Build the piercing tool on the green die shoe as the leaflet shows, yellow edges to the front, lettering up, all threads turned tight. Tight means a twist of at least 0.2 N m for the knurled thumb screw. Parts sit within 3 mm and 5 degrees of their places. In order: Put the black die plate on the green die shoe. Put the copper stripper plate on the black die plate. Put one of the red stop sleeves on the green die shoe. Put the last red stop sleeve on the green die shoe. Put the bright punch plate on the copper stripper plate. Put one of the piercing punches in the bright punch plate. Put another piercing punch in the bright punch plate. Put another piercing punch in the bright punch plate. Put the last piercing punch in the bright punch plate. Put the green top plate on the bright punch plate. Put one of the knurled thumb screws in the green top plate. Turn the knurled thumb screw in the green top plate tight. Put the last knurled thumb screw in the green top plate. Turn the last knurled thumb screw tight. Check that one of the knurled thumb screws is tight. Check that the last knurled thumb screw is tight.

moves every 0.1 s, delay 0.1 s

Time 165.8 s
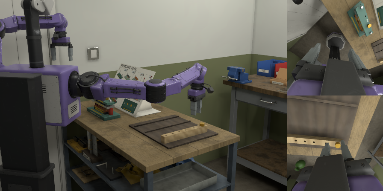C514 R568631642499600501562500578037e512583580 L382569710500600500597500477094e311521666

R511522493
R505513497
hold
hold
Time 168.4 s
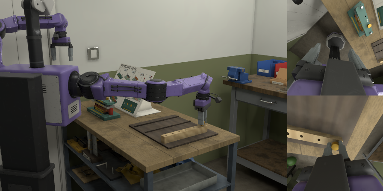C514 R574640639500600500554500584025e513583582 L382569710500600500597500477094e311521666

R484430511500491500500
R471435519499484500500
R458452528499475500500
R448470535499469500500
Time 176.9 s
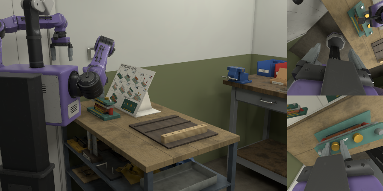C514 R432630734500600499547499412033e451544659 L382569711500600500597500477094e311521666

R500498499500423500500e523512501
R500498500500422500500
R500499500500422500500
R501499501500422500500
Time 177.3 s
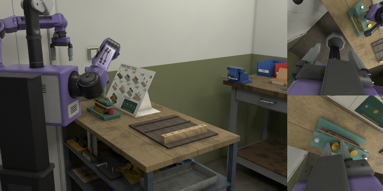C514 R432630734501600500597499475033e458547659 L382568710500600500597500477094e311521666

R500499500500422500500e519516501
R500499500500422500500
R500499500500423501500
R501500500500423500500e516518501
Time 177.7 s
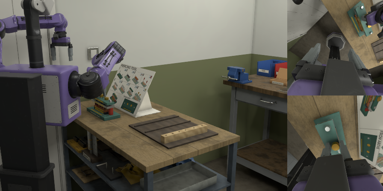C514 R432629734501600500583499556033e464552659 L382569710500600500597500477094e311521666

R501500500500423500500
R500500500500422500500
R500500500500422500500e512519501
R500500500500422500500
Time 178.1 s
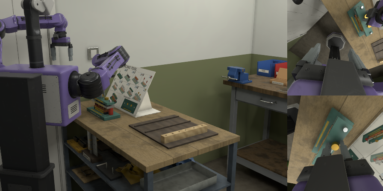C514 R432629734500600500514500599033e468557660 L382569710500600500597500477094e311521666

R500500500500422500500
R501500500500422500500e509520501
R500500500500422500500
R500500500500422500500
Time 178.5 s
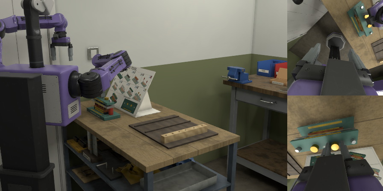C514 R432629734500600500435500576033e471563660 L382569710500600500597500477094e311521666

R500500500500423500500e506519500
R500500500500423500500
R500500500500422500500
R500500500500422500500e503518501
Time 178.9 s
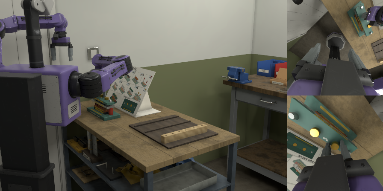C514 R432629734500600500400500502033e473569661 L382569710500600500597500477094e311521666

R501500500500426500500
R501500500500446500500
R500500500500468500500
hold
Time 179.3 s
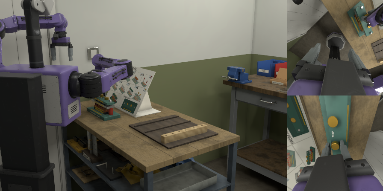C514 R432629734500600500428500431033e474574661 L382569710500600500597500477094e311521666

hold
R500500500
hold
hold
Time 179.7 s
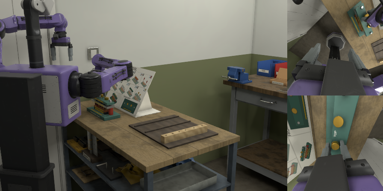C514 R432629734500600500437500423033e474574661 L382569710500600500597500477094e311521666

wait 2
R500500500500524500467
R500500500500547500500e500491498
R500500500500566500500
R500500500500574500500e498486499
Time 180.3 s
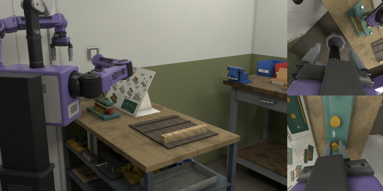C514 R432629734500600500423500436025e474573661 L382569710500600500597500477094e311521666

R500500500500577500500
R500500500500578500500
R500500500500578500500e495483499
R500500500499578500500
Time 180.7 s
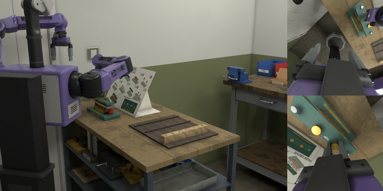C514 R433629734500600500401500511025e473568660 L382569710500600500597500477094e311521666

R499500500499578500500
R499500500499578500500e491483500
R499500500500578500500
R499500500500578500500
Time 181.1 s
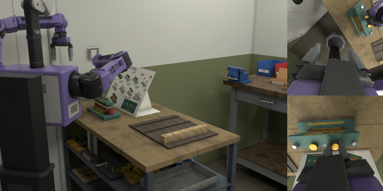C514 R433629734500600500442500582025e471562660 L382569710500600500597500477094e311521666

R499500500499578500500e489483499
R499500500499578500500
R499500501499578500500
R499500501499578500500e485484500
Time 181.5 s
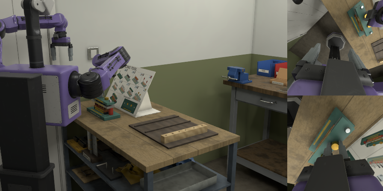C514 R433630734500600501522499597025e468557659 L382569710500600500597500477094e311521666

R499500501499578500500
R499500501499578500500
R499500501499578501500e483486499
R499500501500578501500
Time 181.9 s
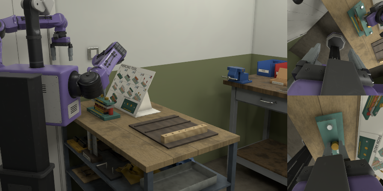C514 R433630733500600500582499557025e464551659 L382568710500600500597500477094e311521666

R499500501500578501500
R499500501500578500500e481487499
R499500501500578500500
R499500501500578500500
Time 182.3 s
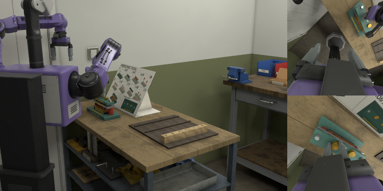C514 R433630733500600500594500467025e458546659 L382569710500600500597500477094e311521666

R499500501500578500500
R500500501500574500500e479492499
R500500501500555500500
hold
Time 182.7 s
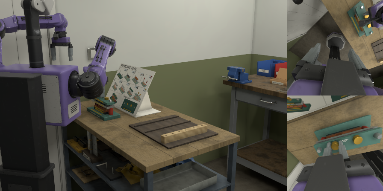C514 R432630734500600500548500412025e451543658 L382569710500600500597500477094e311521666

hold
hold
hold
hold
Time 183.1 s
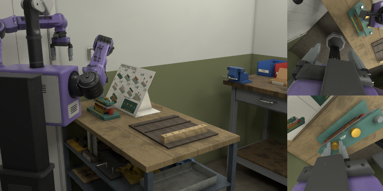C514 R432630734500600501512501401025e449542658 L382569710500600500597500477094e311521666

R500500500499475499510
R500500500499450499508
R500501500499429499500
R500501500499421500500e524513502
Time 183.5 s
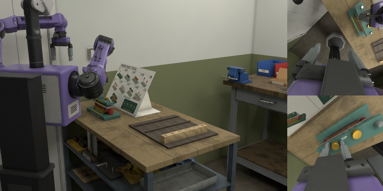C514 R432629734500600501522501402035e450542658 L382569710500600500597500477094e311521666

R501500500500419500500
R501499500500418500500
R500499500500418500500e523516502
R500500500500417500500
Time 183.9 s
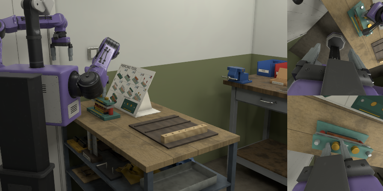C514 R432630734500600500587500451033e457546659 L382569710500600500597500477094e311521666

R500500500500417500500
R501500500500417500500
R501500500500418500500e517519502
R500500500500418500500
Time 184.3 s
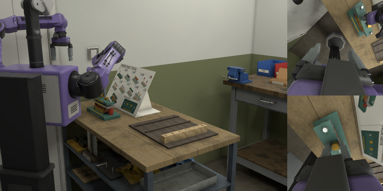C514 R432630734500600500588500547033e464551659 L382569710500600500597500477094e311521666

R500499501500418500500
R500499501500418500500e513520501
R500500500500417500500
R500500500500417500500
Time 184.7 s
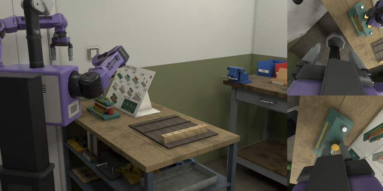C514 R432630734500600500529500596033e468557660 L382569710500600500597500477094e311521666

R500500500500417500500e511521500
R500500500500418500500
R500500500500418500500
R501500500500418500500e507518500
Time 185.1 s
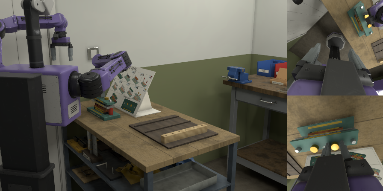C514 R432630734500600500435500576033e471564660 L382569710500600500597500477094e311521666

R501500500500418500500
R500500500500417500500e505520501
R500500500500417501500
R500500500500421501500
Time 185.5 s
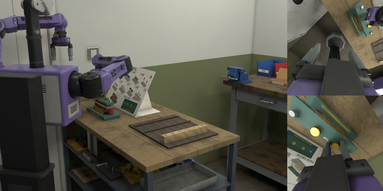C514 R432630734500600500400500497033e473569661 L382569710500600500597500477094e311521666

R500500500500442500500
hold
hold
hold
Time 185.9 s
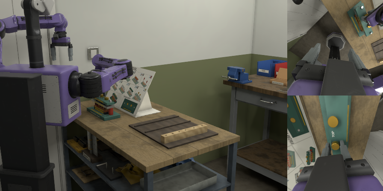C514 R432630734500600500425500434033e474573661 L382569710500600500597500477094e311521666

hold
hold
R500501500500524501467e501499499
R500500500500549501500
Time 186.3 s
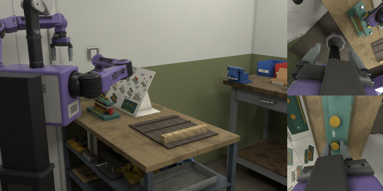C514 R432630734500600500428500431033e474573661 L382569710500600500597500477094e311521666

R501500500500570500500e499489499
R500500500500579500500
R500500499500582500500
R500500499500583500500e496483499
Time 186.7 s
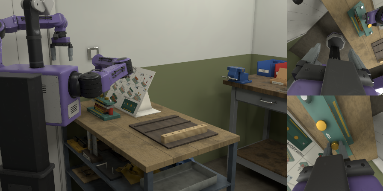C514 R432630734500600500404500474025e474570661 L382569710500600500597500477094e311521666

R500500499499582500500
R499500499499582500500
R499500499499582500500
R499500500499583500500e490481499
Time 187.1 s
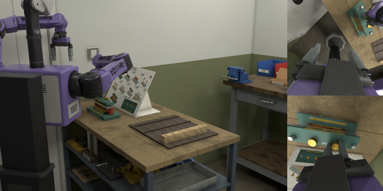C514 R433630734500600500426500567025e472564660 L382569710500600500597500477094e311521666

R498500500499583500500
R498500500499583500500
R498500500499583500500e487482499
R498500501499583500500
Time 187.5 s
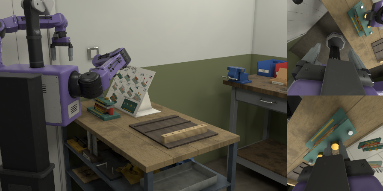C514 R433630734500600501505499600025e469558660 L382568710500600500597500477094e311521666

R498500501499583500500
R498500501499583501500e483483499
R498500501499583501500
R499500501500583501500
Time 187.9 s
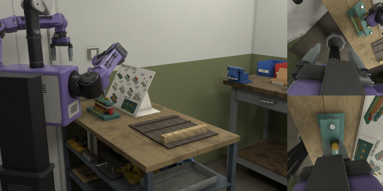C514 R433630733501600500581499558025e465552659 L382568710500600500597500477094e311521666

R499500502500582501500e481485499
R499500502500582500500
R499500502500583500500
R499500502500583500500e478489499
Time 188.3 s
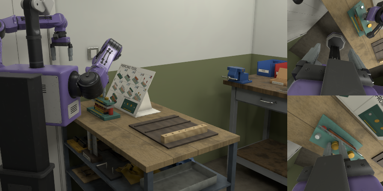C514 R433630733500600500596500474025e459547659 L382568710500600500597500477094e311521666

R500501502500583500500
R500500501500579500500
R500500501500558500500
hold
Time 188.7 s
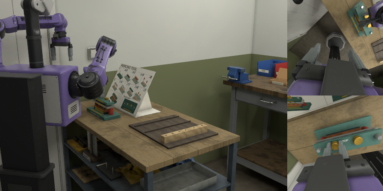C514 R432630733500600500550500413025e452543658 L382569710500600500597500477094e311521666

R500500501499514499500
hold
hold
hold
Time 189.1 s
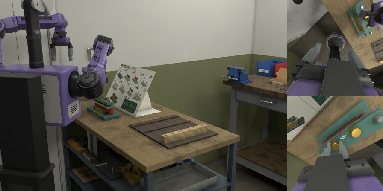C514 R432630734500600501512501401025e449542658 L382569710500600500597500477094e311521666

R501500501499475500510
R501500501499450500508
R500501500499429500500e523511502
R500500499500421500500
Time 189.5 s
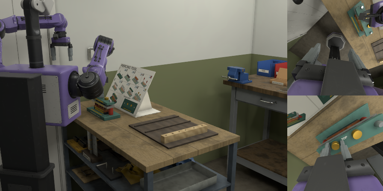C514 R432630734500600500530500405034e450543658 L382569710500600500597500477094e311521666

R500500499500418500500
R500499500501418500500
R500500500500418500500e522516502
R500500501500418500500
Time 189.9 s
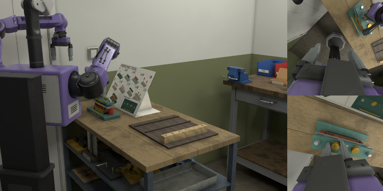C514 R432630734500600500592500461033e457546659 L382569710500600500597500477094e311521666

R501500500500418500500
R501500500500418500500e519518501
R501499500500417500500
R500500500500417500500
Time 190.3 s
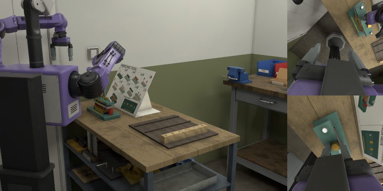C514 R432630734500600500588500547033e464552659 L382569710500600500597500477094e311521666

R500500500500417500500e515520501
R500500500501418500500
R500500500501418500500
R500500500500418500500e511521501
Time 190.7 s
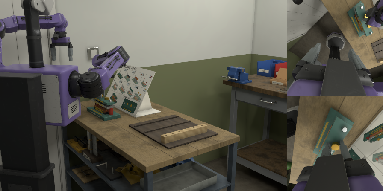C514 R432630734500600500518500598033e468558660 L382569710500600500597500477094e311521666

R500500500500417500500
R500500500500417500500
R501500501500417500500e507520501
R501500500500418500500
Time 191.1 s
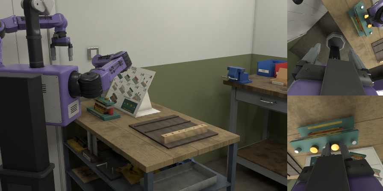C514 R432630734500600500435500576033e471564660 L382569710500600500597500477094e311521666

R501500500500418500500
R500500500500418500500e505519500
R500500500500417500500
R500500500500421500500
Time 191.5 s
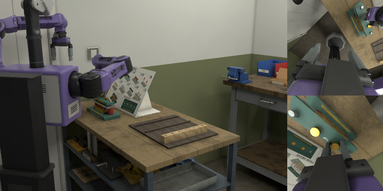C514 R432630734500600500400500497033e473569661 L382569710500600500597500477094e311521666

R500500500500442500500e503513499
hold
hold
hold
